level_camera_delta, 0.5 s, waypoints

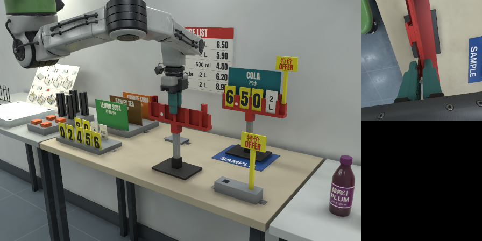R -26 330 1197, 0 100 0, 61 0 79, 11. Base. Camera 1389, -1 30 96, 100 2 0

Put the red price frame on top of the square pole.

R499505500500499500517 B500500500
